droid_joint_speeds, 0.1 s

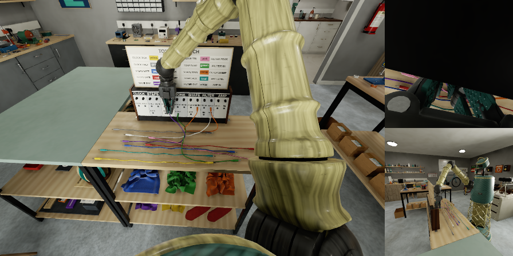R joints 139 25 5 93 -30 -49 48, 791 -402 122, 0 0 -100, -64 -77 0, 8. Torso joints 624. Base. Head -37 40. Camera 118 -51 622, 61 -46 -65, -60 -80 0

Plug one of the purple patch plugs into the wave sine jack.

[-0.02, 0.01, 0.00, -0.05, 0.00, -0.03, -0.03, 1.00, -0.001, 0.000, 0.000, 0.00, 0.00, 0.00]
